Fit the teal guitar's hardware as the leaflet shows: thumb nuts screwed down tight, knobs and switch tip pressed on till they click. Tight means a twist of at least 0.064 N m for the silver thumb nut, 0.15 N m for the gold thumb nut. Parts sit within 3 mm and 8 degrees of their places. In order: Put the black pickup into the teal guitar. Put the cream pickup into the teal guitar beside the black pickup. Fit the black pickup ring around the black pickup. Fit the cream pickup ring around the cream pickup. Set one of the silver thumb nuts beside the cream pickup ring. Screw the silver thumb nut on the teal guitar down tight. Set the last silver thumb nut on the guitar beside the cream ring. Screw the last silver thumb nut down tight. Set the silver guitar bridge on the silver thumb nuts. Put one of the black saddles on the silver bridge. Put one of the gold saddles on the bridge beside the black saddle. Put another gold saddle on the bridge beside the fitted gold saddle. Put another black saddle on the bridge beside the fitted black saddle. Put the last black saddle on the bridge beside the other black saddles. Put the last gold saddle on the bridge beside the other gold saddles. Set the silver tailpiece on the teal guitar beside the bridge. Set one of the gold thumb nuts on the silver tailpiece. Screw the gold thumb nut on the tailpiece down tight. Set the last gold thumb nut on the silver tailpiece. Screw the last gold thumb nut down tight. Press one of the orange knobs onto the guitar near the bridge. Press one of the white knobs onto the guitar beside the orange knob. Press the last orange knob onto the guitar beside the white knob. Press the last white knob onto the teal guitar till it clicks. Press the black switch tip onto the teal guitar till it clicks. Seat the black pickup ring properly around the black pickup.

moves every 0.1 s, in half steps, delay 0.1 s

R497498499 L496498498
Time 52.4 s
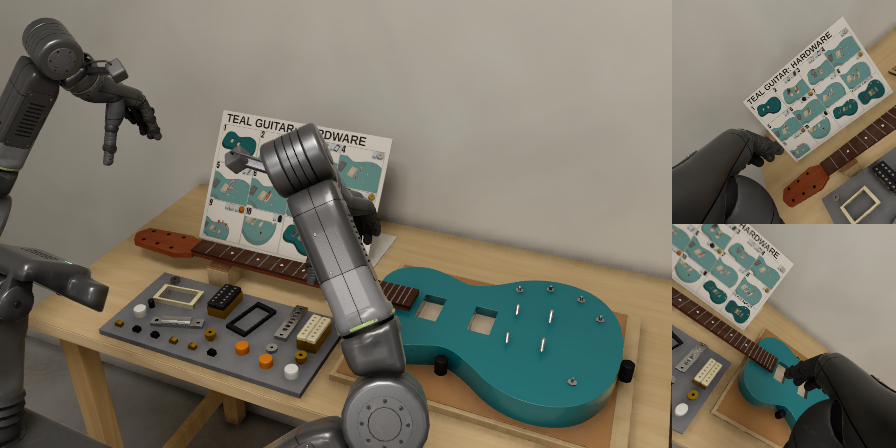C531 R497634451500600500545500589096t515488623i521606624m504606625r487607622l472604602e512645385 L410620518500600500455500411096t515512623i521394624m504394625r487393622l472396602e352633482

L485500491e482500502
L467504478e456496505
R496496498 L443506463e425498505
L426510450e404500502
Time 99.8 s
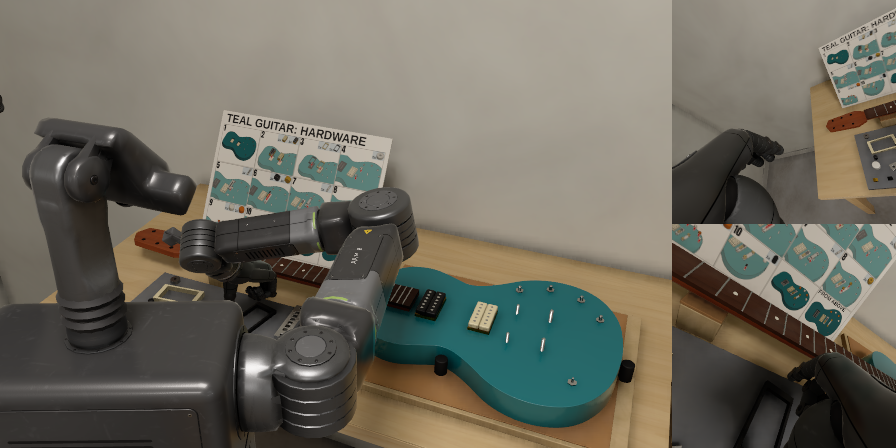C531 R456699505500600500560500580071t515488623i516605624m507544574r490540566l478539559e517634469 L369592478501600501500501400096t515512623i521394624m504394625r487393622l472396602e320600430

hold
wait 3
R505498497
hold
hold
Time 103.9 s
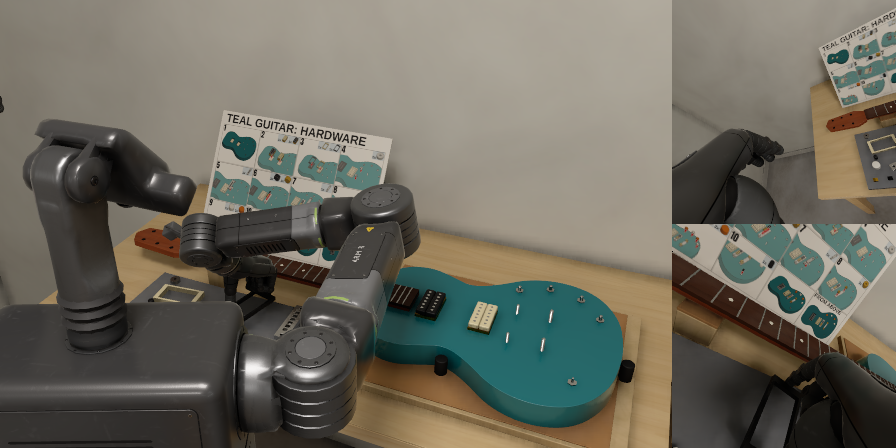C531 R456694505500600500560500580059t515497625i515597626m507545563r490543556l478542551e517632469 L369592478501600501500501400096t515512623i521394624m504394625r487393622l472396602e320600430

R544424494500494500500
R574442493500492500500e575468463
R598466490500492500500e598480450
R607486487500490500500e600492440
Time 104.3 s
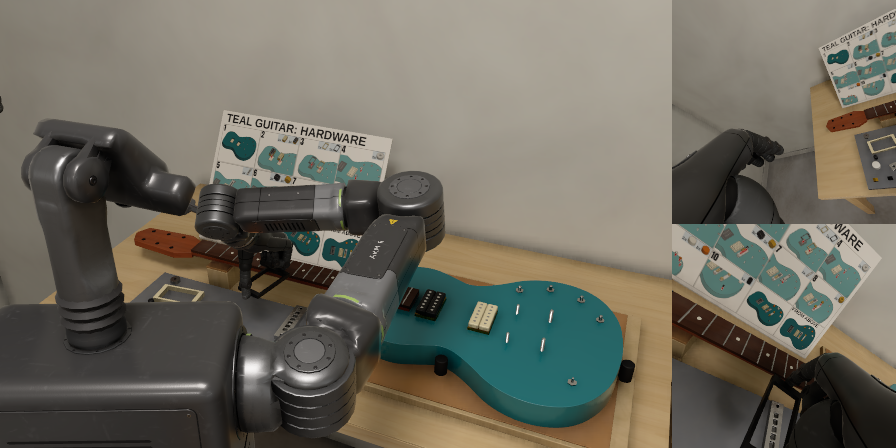C531 R467680504500600501556500583059t515497625i515597626m507545563r490543556l478542551e527625464 L369592478501600501500501400096t515512623i521394624m504394625r487393622l472396602e320600430

R609498487500490500500
R610496488501492502500
R610500488500492500500
R608498489500492500500
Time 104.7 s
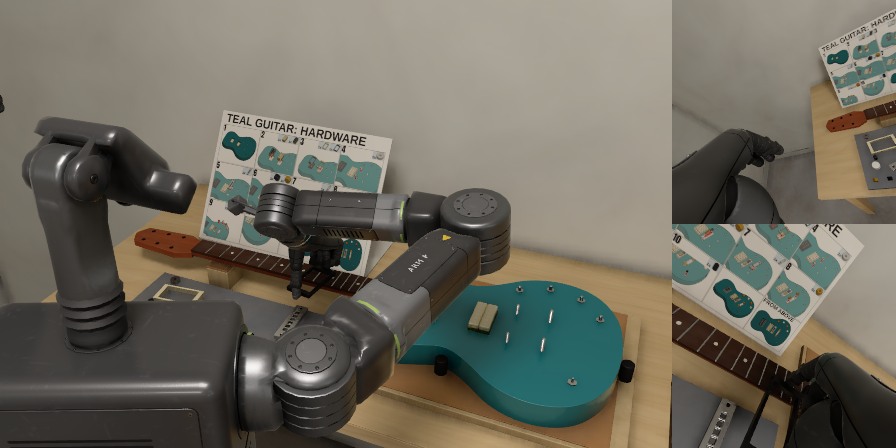C531 R489680501499600501551500586059t515497625i515597626m507545563r490543556l478542551e547626451 L369592478501600501500501400096t515512623i521394624m504394625r487393622l472396602e320600430

R608498489500492500500
R610498488500492500500
R610496488502492499500
R607498487503492501500
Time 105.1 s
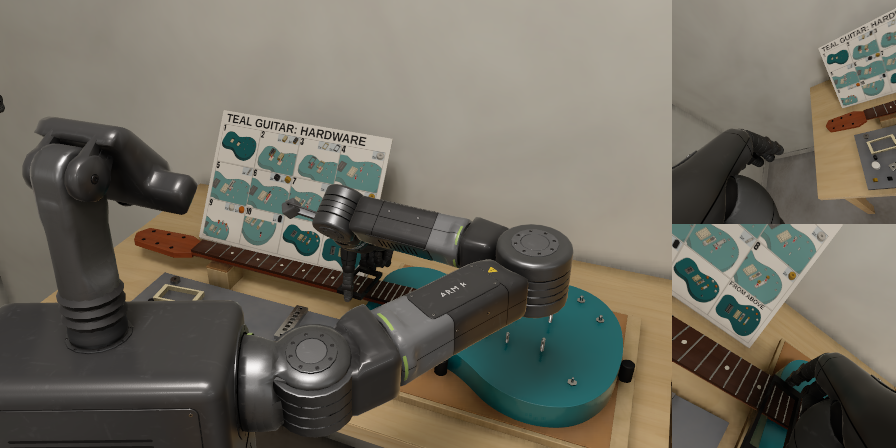C531 R511680500499600501546500589059t515497625i515597626m507545563r490543556l478542551e563630432 L369592478501600501500501400096t515512623i521394624m504394625r487393622l472396602e320600430

R601498488501492502500
R593500490500494500500
R583504493
R568510493
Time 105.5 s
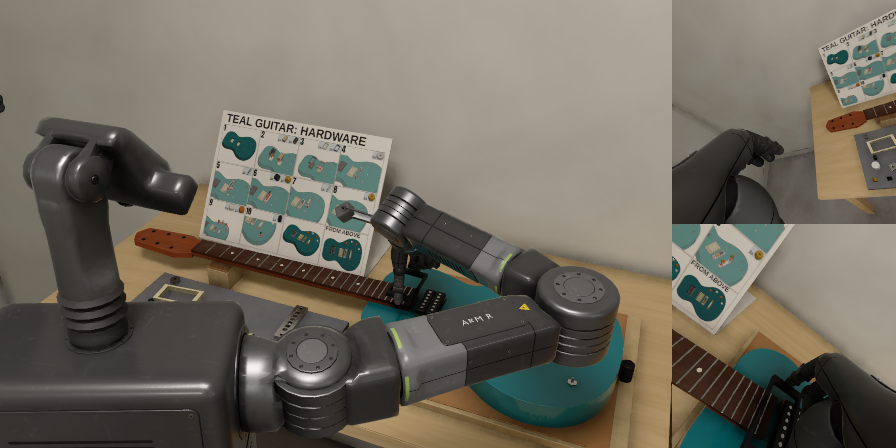C531 R532680498499600501541500591059t515497625i515597626m507545563r490543556l478542551e571634414 L369592478501600501500501400096t515512623i521394624m504394625r487393622l472396602e320600430

R548516494
R525524497
R508522498
hold
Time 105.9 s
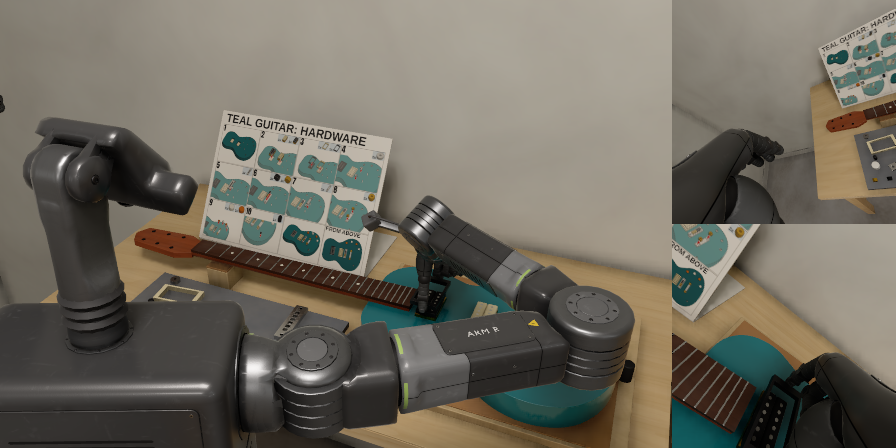C531 R540683497499600501541500591059t515497625i515597626m507545563r490543556l478542551e573636406 L369592478501600501500501400096t515512623i521394624m504394625r487393622l472396602e320600430

hold
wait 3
R497498499
R496498500
hold
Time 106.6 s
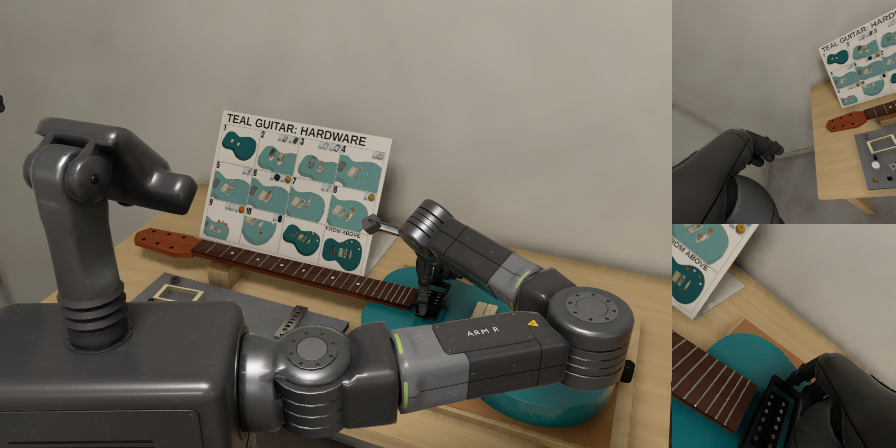C531 R540685497499600501541499591059t515497625i515597626m507545563r490543556l478542551e573636406 L369592478501600501500501400096t515512623i521394624m504394625r487393622l472396602e320600430

hold
hold
R500502500499498498500
R500506500500498496500
R500508500
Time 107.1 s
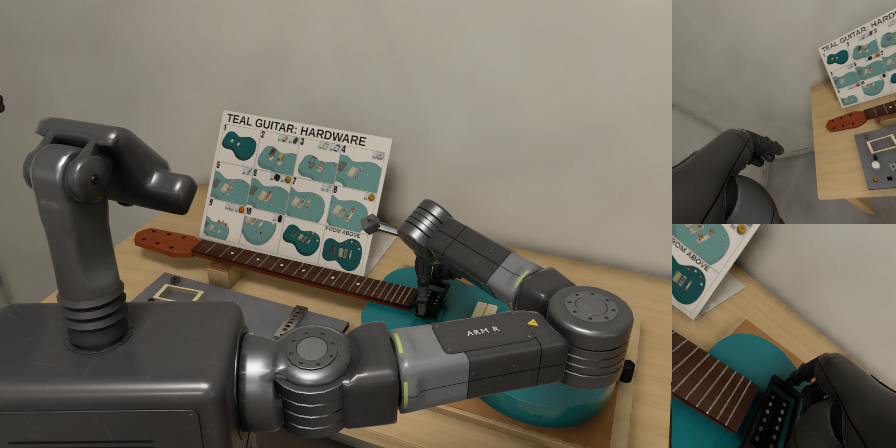C531 R540685497499600501541499591059t515497625i515597626m507545563r490543556l478542551e573636407 L369592478501600501500501400096t515512623i521394624m504394625r487393622l472396602e320600430

R498506501
R497506499
R499508498
R499508498
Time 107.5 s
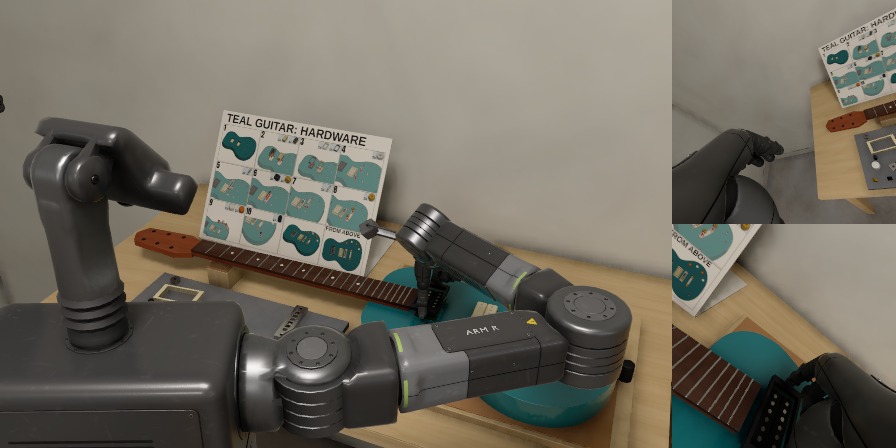C531 R540687497501600501540499591059t515497625i515597626m507545563r490543556l478542551e573636407 L369592478501600501500501400096t515512623i521394624m504394625r487393622l472396602e320600430

R500506500
hold
hold
hold
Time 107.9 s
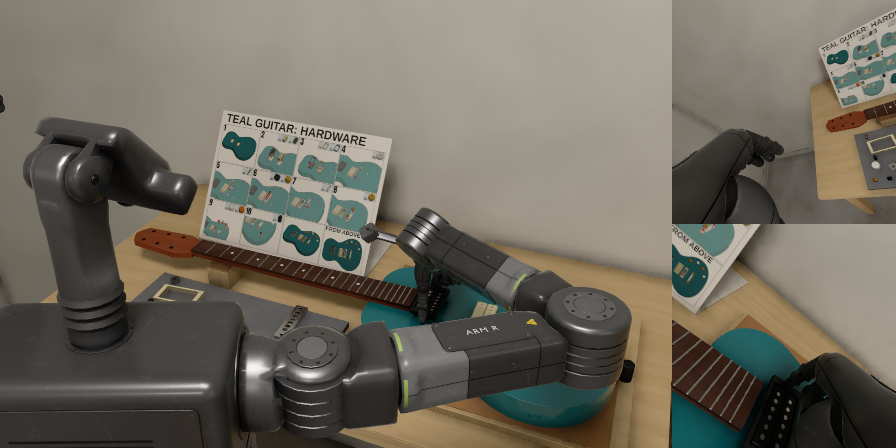C531 R540689497501600501540499591059t514497625i515597626m507545563r490543556l478542551e573636407 L369592478501600501500501400096t515512623i521394624m504394625r487393622l472396602e320600430

R499500498
hold
R499502498
R499504498
R499506498
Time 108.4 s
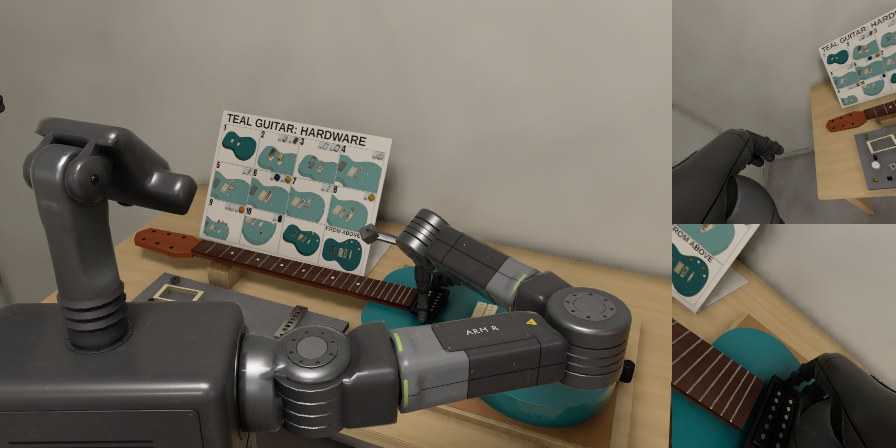C531 R540689497501600501540499591059t514497625i515597626m507545563r490543556l478542551e573636407 L369592478501600501500501400096t515512623i521394624m504394625r487393622l472396602e320600430

R497504499t501510502i501489502
Rt500503501i500496501
Rt500499500i500501500
R500498500t500499500i500501500
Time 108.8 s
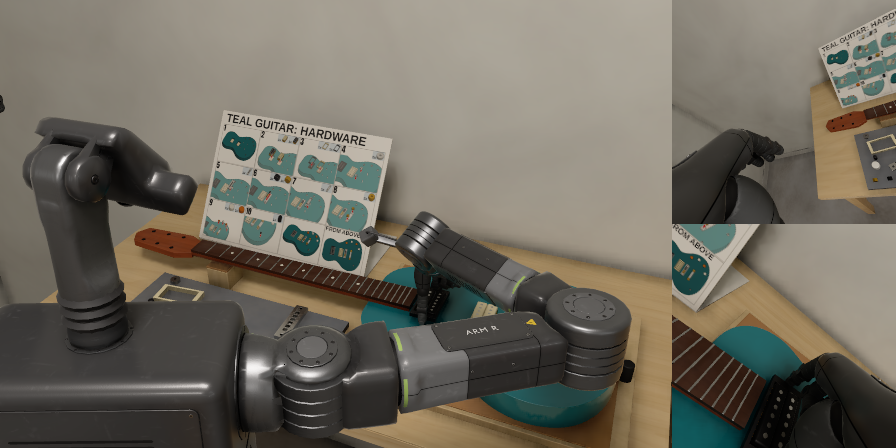C531 R540690497501600501540498591060t514496625i515597626m507545563r490543556l478542551e573637407 L369592478501600501500501400096t515512623i521394624m504394625r487393622l472396602e320600430

R500496500t500498500i500501500
R500494500t500498500i500501500
R500492500
R499486498t500499500i500501500m500499502r500499502l500499501
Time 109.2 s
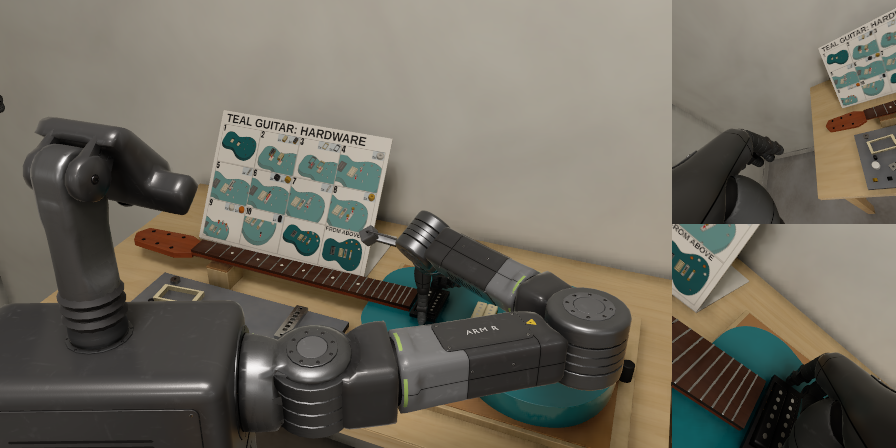C531 R540690497501600501540499591064t514493625i515600626m507545563r490543556l478542551e573637407 L369592478501600501500501400096t515512623i521394624m504394625r487393622l472396602e320600430

R499480498t500498499i500502499m500499506r500498504l500498504
R499474498t501498499m500498507r500497505l501497504
R498474501i501503499m500499507r500499506l501499505
R498482501m500500505
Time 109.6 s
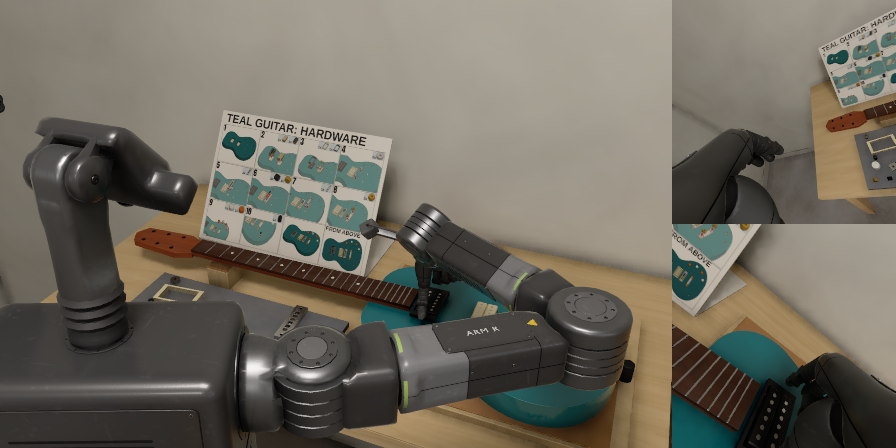C531 R540686497501600501540498591065t515491624i515598626m507543569r490541560l478539555e573636407 L369592478501600501500501400096t515512623i521394624m504394625r487393622l472396602e320600430

Rm500501504r500501503l500500503
Ri500504499r500500502
R499498498t500499500l500500502
Rr500499501
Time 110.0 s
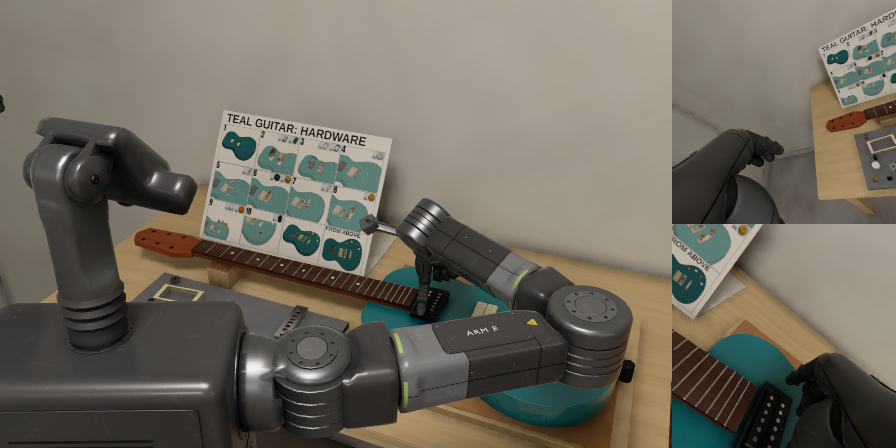C531 R540684497501600501540499591065t515492624i515601625m507544574r490541564l478539558e573636407 L369592478501600501500501400096t515512623i521394624m504394625r487393622l472396602e320600430

R491490500r500499501l501500501
R478478504
R452472510t500508501i500494501r500500501e493482539
R423480515t500514501i500489501e482478562
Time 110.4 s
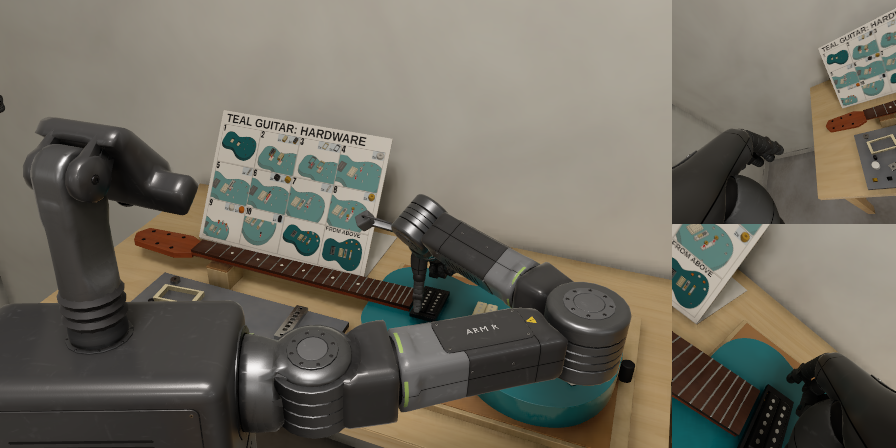C531 R537682497501600501541498591067t515491624i515602625m507544574r490540566l479539559e573635408 L369592478501600501500501400096t515512623i521394624m504394625r487393622l472396602e320600430

R401490520500498500500t500513500i500488500e474476579
R391496522498496501500t500510499i500490499
R387498524t499500500i499500500
R387498524500498500500t500508500i500492500m500500499r500500499l500500499
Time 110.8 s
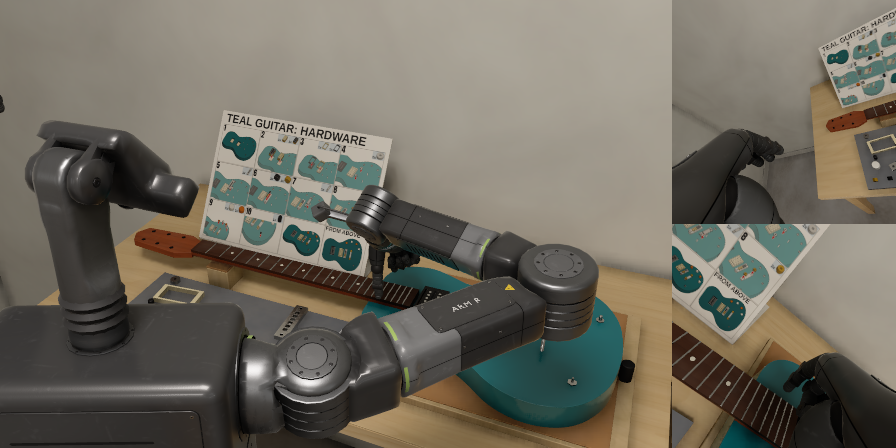C531 R517680502501600501539499592044t515506624i515588625m507544574r490540566l479539559e568631423 L369592478501600501500501400096t515512623i521394624m504394625r487393622l472396602e320600431

R386500522500496500500t500503500i500498500m499500500r499500500l500499500
R386498522t500508500i500492500m500500499r500500499l500500499e431484592
R388498521t500499500i499500500m500500501r500500501l500500501e426478585
R388498521500496500500t500499500i500501500
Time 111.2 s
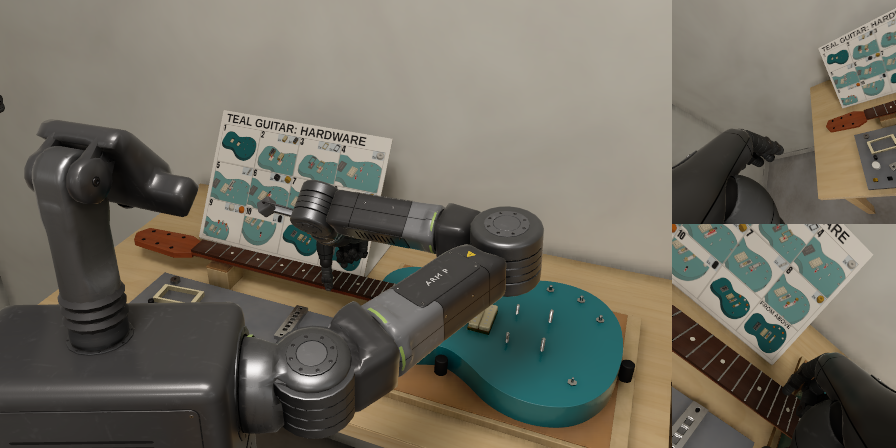C531 R494680507501600501537499593037t515511624i515583626m506544573r490540565l479539559e556628442 L369592478501600501500501400096t515512623i521394624m504394625r487393622l472396602e320600431

R390498521i500502500
R388498521
R388498521501498502500e404492563
R388498521501496502500
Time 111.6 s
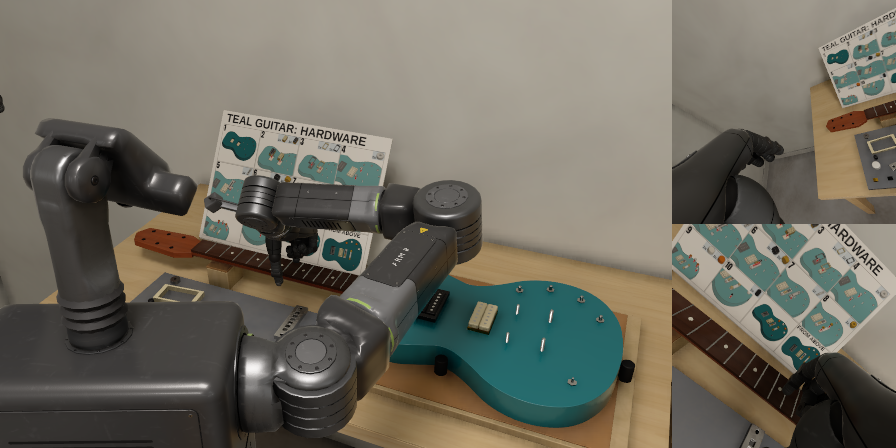C531 R472681512501600500536500593040t515509624i515584626m506544575r490540566l479539560e539626458 L369592478501600501500501400096t515512623i521394624m504394625r487393622l472396602e320600430

R388496521500496500500
R390496521500496500500
R390498521501496502500e396500533
R391498522501496502500e392498526
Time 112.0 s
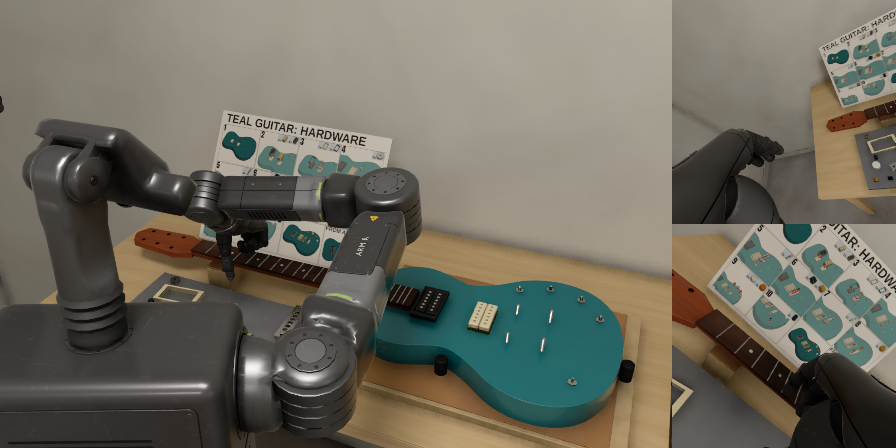C531 R448680516501600500533500594040t515509624i515584626m506544575r490540566l479539560e518625468 L369592478501600501500501400096t515512623i521394624m504394625r487393622l472396602e320600430

R391500522
R392506521501498502500
R404522518501498502500
R427544514
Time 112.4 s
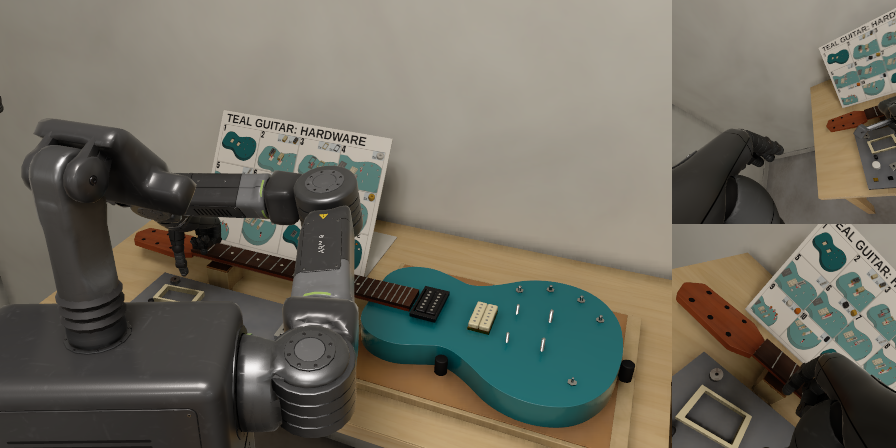C531 R428681521500600499532501595040t515509624i515584626m506544575r490540566l479539560e496626472 L369592478501600501500501400096t515512623i521394624m504394625r487393622l472396602e320600430

R455562509e450556502
R479566503e476572501
R496558500e491568500
R502544499e497550499
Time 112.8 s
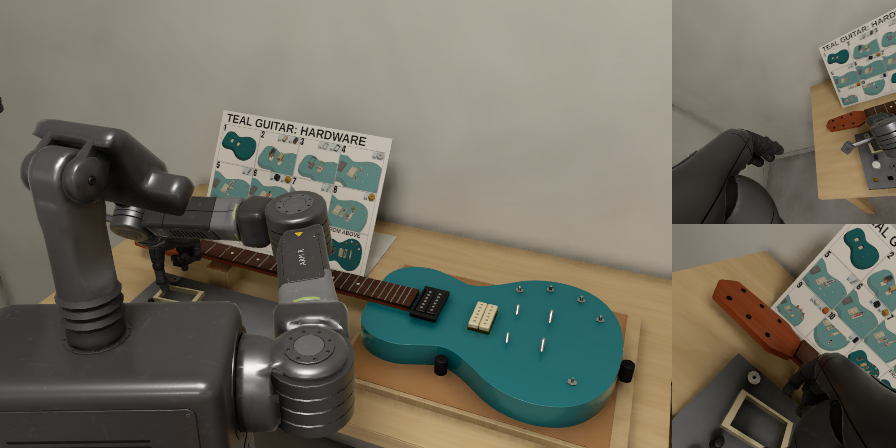C531 R417694523500600499531501595040t515509624i515584626m506544575r490540566l479539560e485637473 L369592478501600501500501400096t515512623i521394624m504394625r487393622l472396602e320600431

R504528498e499534498
R502512499
hold
R501498497
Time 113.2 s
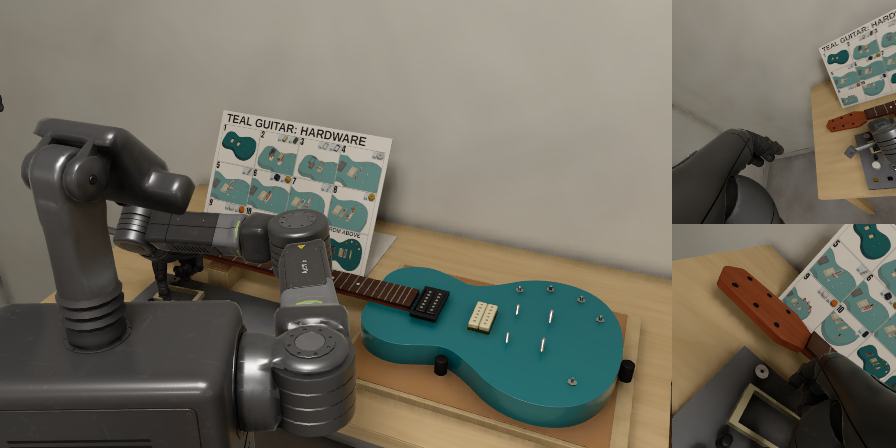C531 R417699523500600500531500595040t515509624i515584626m506544575r490540566l479539560e484644472 L369592478501600501500501400096t515512623i521394624m504394625r487393622l472396602e320600430

hold
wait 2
R504496498
R505496497
hold
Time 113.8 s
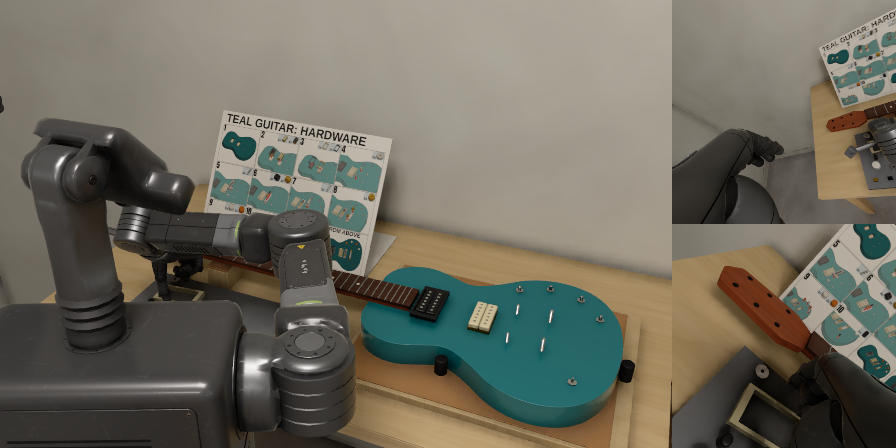C531 R417699523500600500531500595040t515509624i515584626m506544575r490540566l479539560e485644472 L369592478501600501500501400096t515512623i521394624m504394625r487393622l472396602e320600430

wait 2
R504500498500498500500
R503504496
R503512496
R501518497
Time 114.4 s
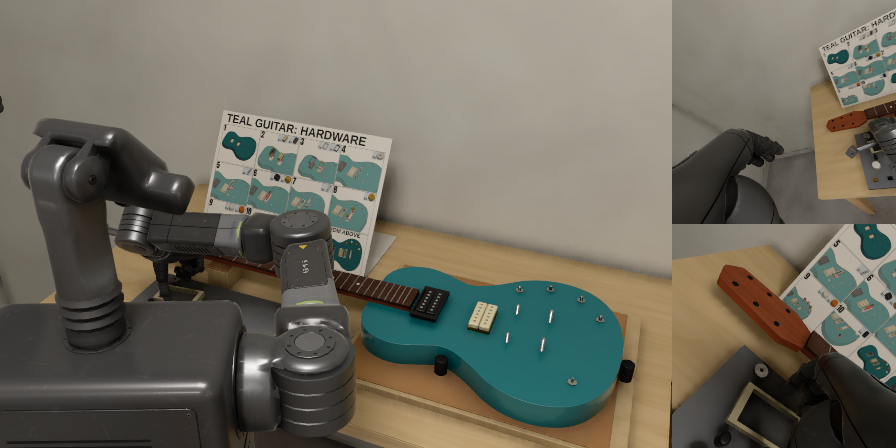C531 R418699523500600500530500595040t515509624i515584626m506544575r490540566l479539560e485644472 L369592478501600501500501400096t515512623i521394624m504394625r487393622l472396602e320600430

R502520499
R502516499
R504508498
hold
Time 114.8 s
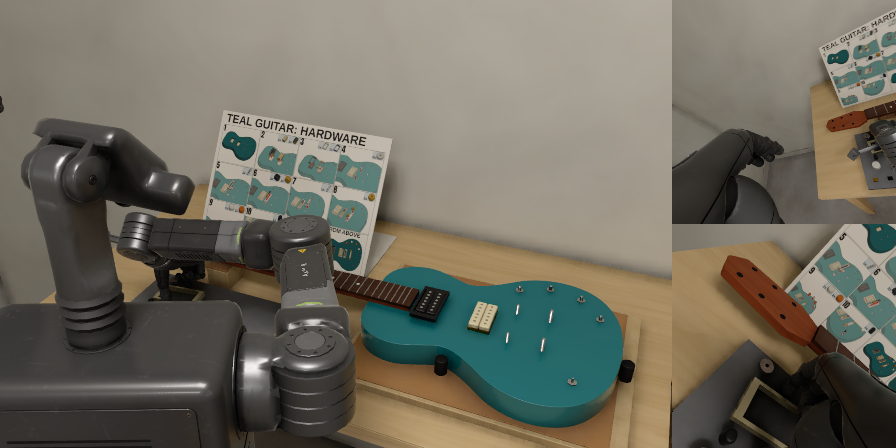C531 R418703523500600500530500595040t515509624i515584626m506544575r490540566l479539560e485647472 L369592478501600501500501400096t515512623i521394624m504394625r487393622l472396602e320600430

hold
hold
Rt500506500i500495500
Rt500511500i500490500
Rt500511500i500489500
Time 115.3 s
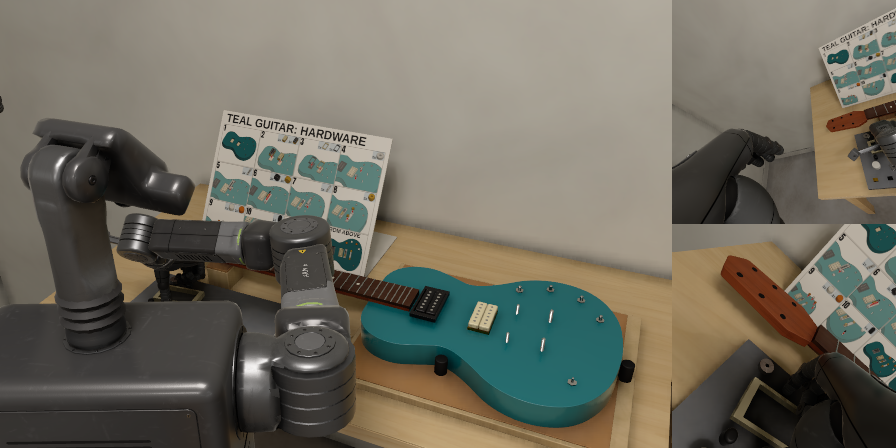C531 R418703523500600500530500595037t515511624i515584626m506544575r490540566l479539560e485647472 L369592478501600501500501400096t515512623i521394624m504394625r487393622l472396602e320600430

Rt500502500i501497500
Rt501510498i502489498m500500498r500500498l500500498
Rt501518496i502481496m500500497r500500497l501500497
R501500497t501521496i502479496m500500497
